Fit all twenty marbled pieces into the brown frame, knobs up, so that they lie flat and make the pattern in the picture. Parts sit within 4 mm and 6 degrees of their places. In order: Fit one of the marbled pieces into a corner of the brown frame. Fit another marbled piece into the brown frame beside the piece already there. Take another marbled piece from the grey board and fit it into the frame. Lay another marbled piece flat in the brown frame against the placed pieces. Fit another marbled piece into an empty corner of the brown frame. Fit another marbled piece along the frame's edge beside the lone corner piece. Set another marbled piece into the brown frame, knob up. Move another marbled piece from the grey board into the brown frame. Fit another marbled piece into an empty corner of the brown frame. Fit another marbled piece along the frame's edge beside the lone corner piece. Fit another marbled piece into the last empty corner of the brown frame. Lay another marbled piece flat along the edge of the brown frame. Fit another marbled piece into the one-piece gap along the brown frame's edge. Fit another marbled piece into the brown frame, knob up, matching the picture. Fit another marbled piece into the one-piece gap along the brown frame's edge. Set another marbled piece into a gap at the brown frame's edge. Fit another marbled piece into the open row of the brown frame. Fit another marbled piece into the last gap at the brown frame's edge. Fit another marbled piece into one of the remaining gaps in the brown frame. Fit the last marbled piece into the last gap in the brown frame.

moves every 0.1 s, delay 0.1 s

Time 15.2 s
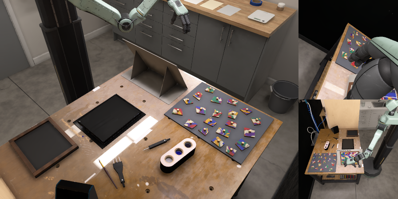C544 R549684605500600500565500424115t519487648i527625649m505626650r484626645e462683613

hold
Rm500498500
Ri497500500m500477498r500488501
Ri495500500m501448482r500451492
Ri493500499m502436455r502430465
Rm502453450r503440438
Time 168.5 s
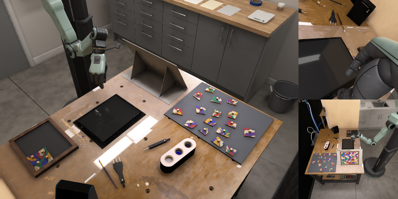C544 R435719507500600500487500401017t519531649i520582650m508553589r487548580e383712584

R499500500 B474501475
B471501472
B469501472
B466501470
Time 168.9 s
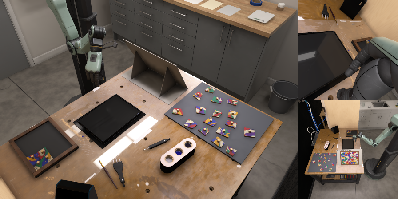C544 R429719513500600500478500402017t519531649i520582650m508553589r487548580e383712594

B463501466
B461501464
B459502461
B457502459
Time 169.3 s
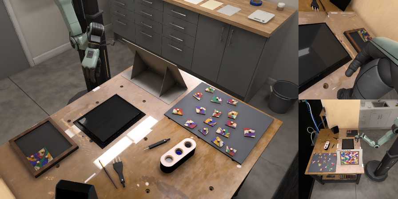C544 R422719521500600500467500406017t519531649i520582650m508553589r487548580e386712607

B454502459
R500500500 B452502457
B450502454
B448502452
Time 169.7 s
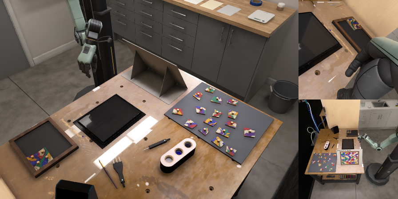C544 R415719533500600500455500411017t519531649i520582650m508553589r487548580e391712623

B446503450
R500500500 B445503448
B443503448
B442503447
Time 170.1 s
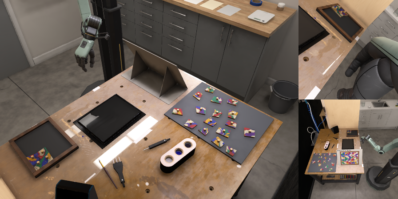C544 R408719547500600500441500419017t519531649i520582650m508553589r487548580e399712640

B440503445
B439504443
B438504442
B437504443
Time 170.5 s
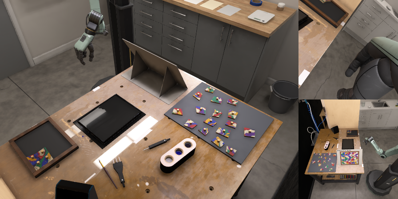C544 R403719564500600500427500432017t519531649i520582650m508553589r487548580e412712657

B436504442
B435504441
B434504441
B434504439
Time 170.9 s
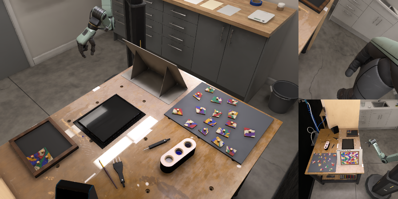C544 R403719583500600500416500446017t519531649i520582650m508553589r487548580e428712673

B434504439
B434504439
B433504439
B433505438
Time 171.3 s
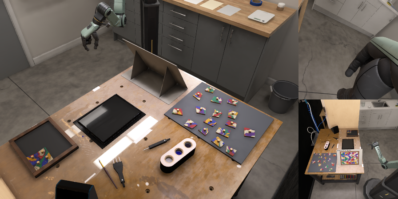C544 R406719602500600500407500464017t519531649i520582650m508553589r487548580e448712685

B434505439
R500500500 B435504441
B435504442
B435504441
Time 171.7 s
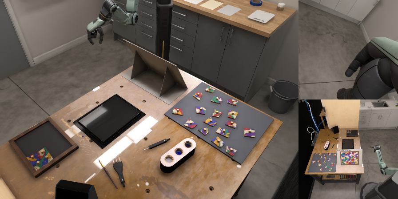C544 R411719620500600500401500483017t519531649i520582650m508553589r487548580e470712693

B435504442
B436504443
B437504444
B439504446
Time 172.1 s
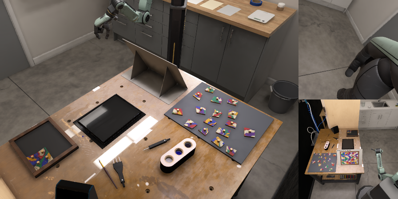C544 R421719636500600500400500502017t519531649i520582650m508553589r487548580e492712697

B440504447
B441503449
B443503451
B444503451
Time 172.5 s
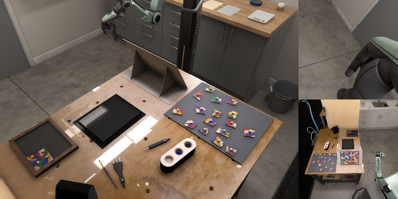C544 R432719649500600500402500519017t519531649i520582650m508553589r487548580e512712696

B446503453
B447502455
B449502457
R500500499 B452502457
